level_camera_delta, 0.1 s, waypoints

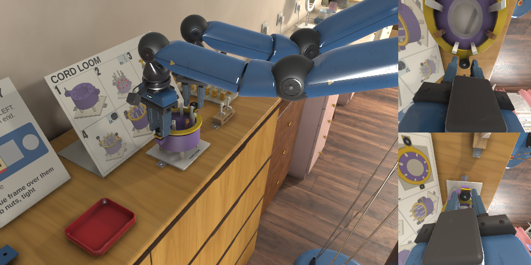R -8 520 892, 0 100 1, 95 0 -30, 33. L -98 521 752, 1 100 0, 74 -1 -68, 33. Camera 1676, 1 58 82, 100 -2 0

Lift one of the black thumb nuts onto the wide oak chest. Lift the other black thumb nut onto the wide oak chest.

R500501500499575500481 L500500500501575500481
